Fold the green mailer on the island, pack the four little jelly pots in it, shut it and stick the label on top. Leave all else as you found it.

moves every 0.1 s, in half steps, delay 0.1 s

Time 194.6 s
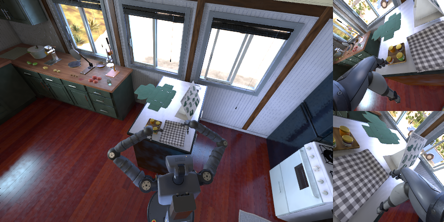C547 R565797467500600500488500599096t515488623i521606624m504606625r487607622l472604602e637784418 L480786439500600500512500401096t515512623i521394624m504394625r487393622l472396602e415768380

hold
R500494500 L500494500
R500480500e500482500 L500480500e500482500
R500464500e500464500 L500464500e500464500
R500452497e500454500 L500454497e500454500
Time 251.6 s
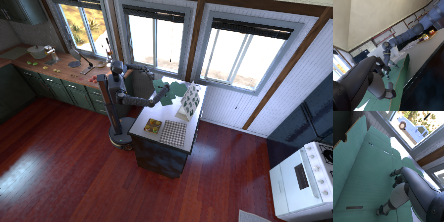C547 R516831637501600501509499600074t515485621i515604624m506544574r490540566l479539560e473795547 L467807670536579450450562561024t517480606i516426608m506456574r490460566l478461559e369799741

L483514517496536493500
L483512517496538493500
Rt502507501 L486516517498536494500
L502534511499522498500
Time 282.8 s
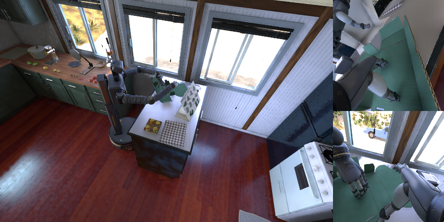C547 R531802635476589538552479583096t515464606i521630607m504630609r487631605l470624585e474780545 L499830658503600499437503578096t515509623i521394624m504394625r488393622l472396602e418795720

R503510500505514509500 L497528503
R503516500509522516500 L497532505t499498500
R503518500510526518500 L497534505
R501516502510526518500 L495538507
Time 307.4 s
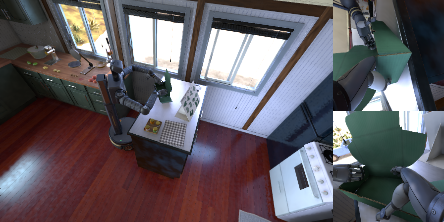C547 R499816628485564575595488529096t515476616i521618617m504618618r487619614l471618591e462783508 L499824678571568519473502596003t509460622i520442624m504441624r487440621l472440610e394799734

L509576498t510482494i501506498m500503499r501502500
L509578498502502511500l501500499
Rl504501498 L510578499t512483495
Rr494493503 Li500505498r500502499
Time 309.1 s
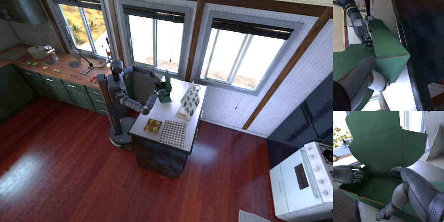C547 R499816628485564575595488529096t515476616i521618617m504618618r488617615l471618591e462783508 L499825678569569521472499596004t506461622i521442624m504441624r487441621l472440609e396799734

L509566498
Rr493497502 L509574498
L508580501501504507500
L508582501
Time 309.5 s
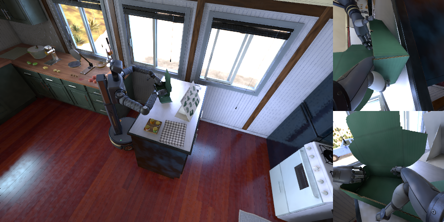C547 R499816628485564575595488529096t515476616i521618617m504618618r487619614l470619590e462783508 L499826677570569519472501596004t503462622i521443623m504442623r487442621l472440609e396800734

Rl503501498 L508584501
R514508504498500501500 L512510505498500501500
hold
Rr494496502l503501498 L514514501500502494500
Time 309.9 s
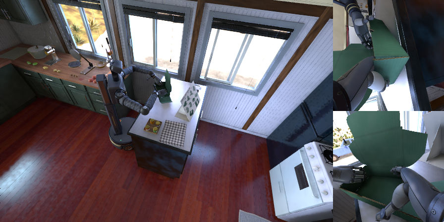C547 R499816628486565575595487529096t515476616i521618617m504618618r487619614l470618591e462783508 L499826677567572519471501596004t503461621i521442624m504441624r487441621l473440609e396800733

Rr494496502 Lt511484495
R500510503l503502497 L500516500
R502510506t500501502i500496503m500495503r498494504l503498502
R508508503t500504503i500499500m500499500r500495503l502494505 L498514501t510484495
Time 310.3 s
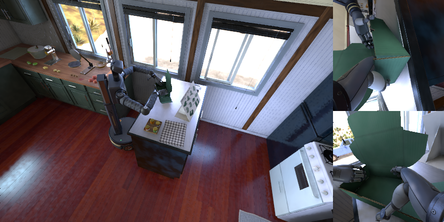C547 R500816628486565575595487529096t515476616i521618617m504618618r486618615l470618591e462783508 L501826678569570519471502596004t505461622i521442624m504441624r487440621l473440609e396800733

R513508502t501508504i500496502m500497501r500494504l502492507 L498512501
R513508502501500504500r499495503l502492506
R515510503t500506502 L500512500
R515512503 Lt509484495
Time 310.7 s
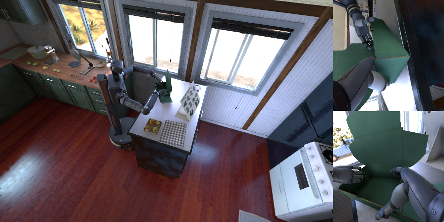C547 R501816628486565575595487529096t516478618i521614619m504615620r490615618l471614595e462782508 L500826678568570519471502596004t505461622i521442624m504441624r487440621l473440609e396800733

R512512505 Ll501500500
R510516505t499506503i500499501m500499501r497497501l501495504 Ll500500501
R507518502 L502512499
Ll500501500
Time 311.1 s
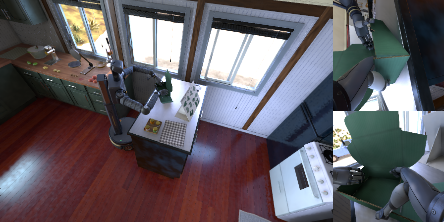C547 R503816628486564575595487529096t516478617i521613620m504614620r491613619l471612596e463782509 L500826678568570520471502596004t504461622i521442624m504441624r487440621l473439609e396800733

Ri500499500 Lt508484495
hold
Ll500501500
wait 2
R510516505 Lt508484495
R510518505 Lt507484495
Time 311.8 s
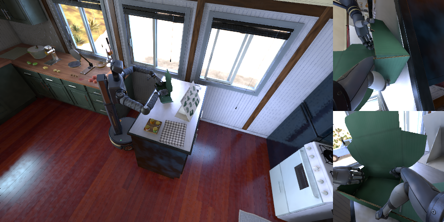C547 R503816628486564575595486529096t516478618i521612620m504614621r491612619l472612597e462782509 L500826678568570520471502596004t504461622i521442624m504441624r487440621l473440609e396800733

hold
R508520503
L503514500
L506528498501506502500
L510544494504508502500
L509554495t513482494
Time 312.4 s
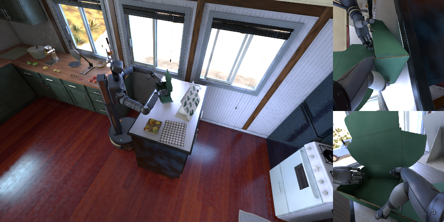C547 R503816628486565575595486529096t517478618i521612620m504614621r491612619l472612597e463782509 L500826678569570519472501596004t504461622i521442624m504441624r487441621l473441609e397800733

Rt499507502i500498501m500498501r496496502l500494504 L507566496
L509574498
Rm500498501 L507580499
Rt499503501 L507580499
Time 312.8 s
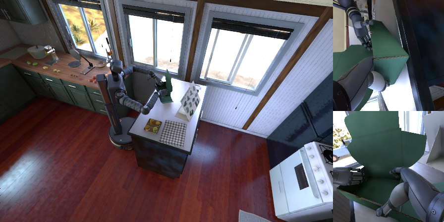C547 R503816628486565575595486529096t516484620i521610621m504612622r491611619l471611598e463782509 L501826677569570519472501596005t503463622i521444623m504443623r488442621l473441609e397801733

R514510504498500501500m500499500 L514510504498500501500
Rt499502501i500499501l501494504 L514510504
Rt499503501i500498501m500498501r497498502 L513514500500502494500
Rt499505501r497498502 Lt511483494
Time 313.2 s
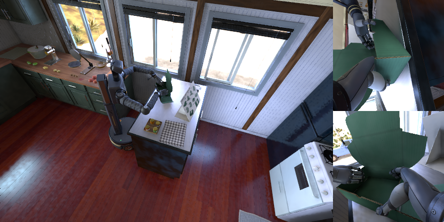C547 R504816628487565575594485529096t516486621i521610621m504611622r491609620l471610599e462782509 L502826677567572519471502596004t505461622i521443624m504442624r488441621l473441609e398800732

R501510504t499506502i500497501m500498501r497497501 L500516500
Rt499506502i500497501m500498501l501495504
R501512504501500504500t499507502i500497501m500498501 L502528499503502500500
R501516504t499510503i500497502m500497501r497497501 L506550495506506500500t510483495
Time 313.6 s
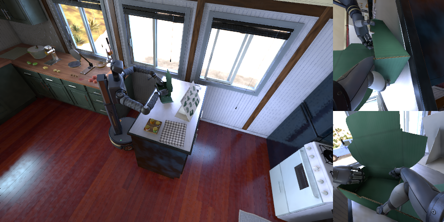C547 R504816628487565575594485529096t516488622i521606623m504609623r491609620l471609599e463782509 L502826677568571519472502596004t505461622i521442624m504441624r488441621l473441609e398800732

R504518505t499511503i500496502m500497501r497496501l501495503 L508568493t512482494
Rt500512503i500496502m500497501r497495501l501495503 L507584496504504502500
R508518506t500516504i500493503m500494502r497492501l502493504 L507598499m500501500
R512508505498500501500t500514504m500494502r498491502l502493504 L512510505498500501500
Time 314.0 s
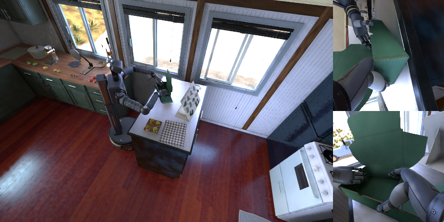C547 R503816628487565575594484529096t516491623i521602625m504605624r490609620l470607601e463783509 L502827677569570519472501596005t503463622i521444623m504443623r488442621l473441609e399801732

Rt499519503i500490502m500490501r498486502l502489506
L514514501501502492500
Ri500495500 Lt510482494
L497516497
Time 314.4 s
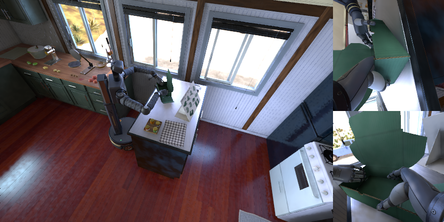C547 R505816628488566575594483530083t516496625i521592628m504595626r490602620l470600605e462782508 L504826678567571519472501596004t505462622i521443623m504442624r488441621l473441609e400801731

Rt500511501i500501499
R507508505t500508501i500502499m500502499r498497501l502498501
R510508505t500499500i500509498m500507499r498503500l502502499 Lt509482494
R514508504t500488497i500517496m500514498r498511498l500509495
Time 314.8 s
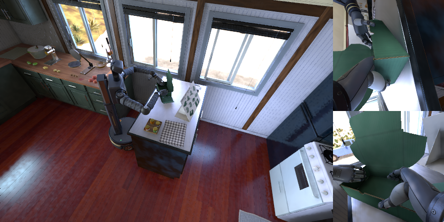C547 R504816628488565575594484530079t515499625i521591627m504594626r490598621l470598606e462782509 L504826678568571519472501596005t505462622i521443624m504442624r487441621l473441609e400801731

R515508503t501484495i500518495m500516497r497513498l499513492
R514510501t501486494r497512497l501510493 Lt509483494
R513514500r497507498l502508494
R511516498t500498499i500502499r496505498l502507494 Lt508483494
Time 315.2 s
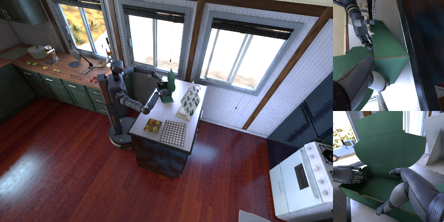C547 R506815628488565575594483530096t515483621i521610622m505611623r491611619l470607601e463782509 L504826678568571519472501596005t505462622i521443624m504442624r487441621l473441609e400801731

Rl502507494 L500516497
Rm499500500l501507494
Rr494501500l501506495 Lt507483494
Rl502505496
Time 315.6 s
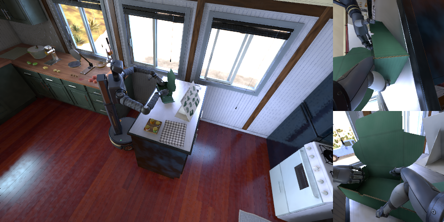C547 R506816628488565575594483530096t515481620i521612621m505613622r492615617l472610598e463783509 L504826678568571520471501596005t505462622i521443624m504442624r488441621l473441609e400801731

Rr493500500l501505496
hold
Rr492499501l501501498
Rr492499501l501499500 Lt506483495
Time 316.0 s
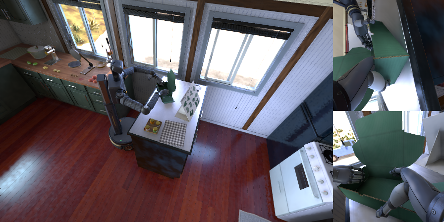C547 R506816628488565575594483530096t515481620i521612621m504613622r490615617l472615594e463783509 L504826677568571520471501596005t505462622i521443624m504442624r488441621l473441609e400801731

Rr492499501l501499500
R507516499r491499501l500499500 Lt505486495i500503499
R504522499l500500499 Lt505488496i500502499m500501499
R504528499l500501498 Lt505489497i500501500
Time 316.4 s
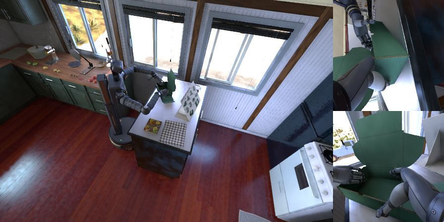C547 R506816628489565575594482530096t515481620i521612621m504613622r489613618l472613596e463783509 L504826677568571520471501596005t504462622i521443624m504442624r487441621l473441609e400801731

R507530499r491499500 Lt505490497
R510530502l500502498 L502520499502502499500i499500500m501500500
R510530502r490499500l500502498 L507530496503502500500t506490498r501500500
Rl499502497 L509538495504502502500t506491498
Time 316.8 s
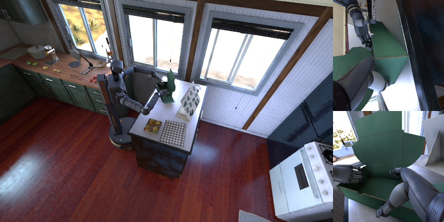C547 R506816628490565575593480530096t515481620i521612621m504613622r489613618l472613596e463784509 L504826677568570521471500596006t504463622i521442624m504442624r488442621l473441609e400801731

Rr489499500l499502497 L509546495t512490498
R511526501500500513500 L507550496m499499501r499499500
Rl500502497 L507548496i501500500
Rr490499501
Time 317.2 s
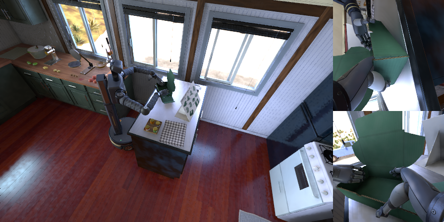C547 R505817628490566575593480530096t515481620i521612621m504613622r488613618l471614595e463785509 L504827677568570521470500596008t504464623i520442624m505441624r488441621l473441609e401802731

hold
R514526501r489498501 Li500499500
hold
hold
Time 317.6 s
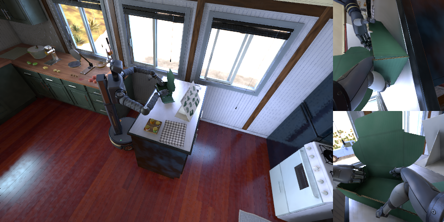C547 R505817628490565575593480530096t515481620i521612621m504613622r488614618l471615595e463785509 L504827677567571521471500596009t504465623i521442624m504441625r487441621l473441609e401802730

hold
R514528501r490497501
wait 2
Rl500502497
Rl500502497
hold
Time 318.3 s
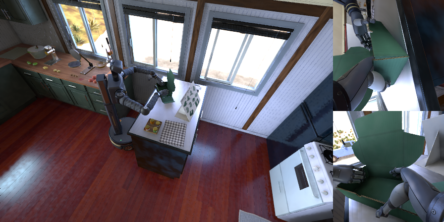C547 R505817628490565575593480529096t515481620i521612621m504613622r487613618l470615595e463785509 L504827677567571521471500596009t504465623i521441624m504441625r487441621l473441609e401802730

hold
hold
Rr490497502l501502497
Rl501502497
Rl501502497
Rr490496501l501502497
Rl501502497
Rl501502497
Rl501502497
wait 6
Rl501502497
hold
Rr490497500
hold
hold
Rr490498501l501502497
hold
hold
Rr490498501 Lt512481495i500504499m500502499r500501500
Lt513475491i500507498m500504498
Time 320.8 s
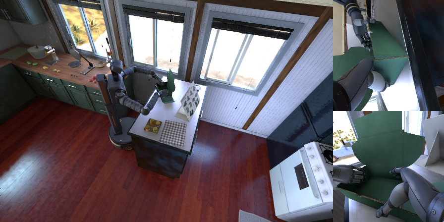C547 R505817628490565575594480529096t515481620i521612621m504613622r487613618l470615594e463785509 L504827677567571521471500596009t504465623i521441624m504441625r487441621l473441609e401802730

Rr490498501
L507548496t513475491i499505498m500503499r501501500l500501500
L507550496i499505498
L507552496r500501500
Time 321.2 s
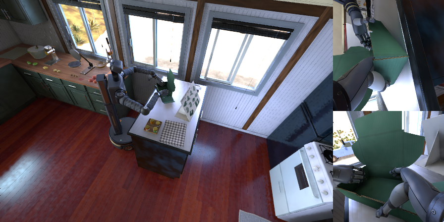C547 R505817628490565575594480529096t515481620i521612621m504613622r487613618l470615594e463785509 L504827677567571522470499595005t504464623i521444623m504443623r488442621l473441609e401802730

Lt513475491r500501500
L507554496
Lr500501500
hold
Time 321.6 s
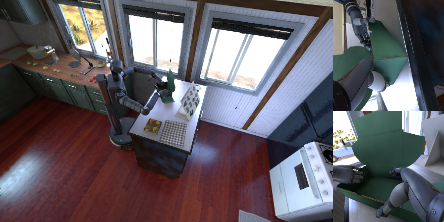C547 R505817628490565575594480529096t515481620i521612621m504613622r487613618l470615594e463785509 L504827677567571522470499595005t504464623i520445623m504444623r488443621l473442609e401802730

Lr500501500
hold
Rl502502497 Lr500502500
L509560498t513476492
L509568498t513477492i500504498
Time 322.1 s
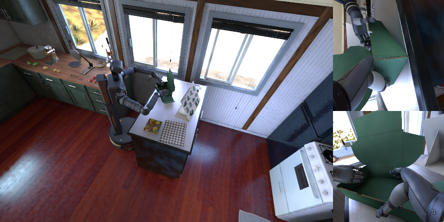C547 R505817628490565575594480529096t515481620i521612621m504613622r487613618l470615594e463785509 L504827677567571522470499595005t504464623i520445623m504444623r488443621l473442609e401802730

Rr491498501 L509574498i500503499m501501500r500502499
L509580498t513477493
L509586498t514478493
R515510503500500503500 L514512504500500503500
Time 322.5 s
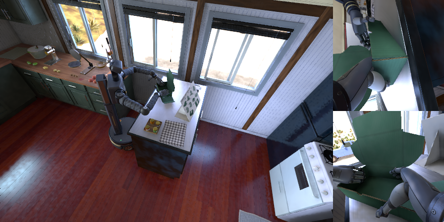C547 R505817627490565575594481529096t515481620i521612621m504613622r487613619l471615595e463785509 L504828677567571522469500595005t502464622i520445623m504444624r488444621l473442609e401802730

hold
Rr493499500
R501510502r494499500l503502497 L500516500t512481494m500503498
Li500506498
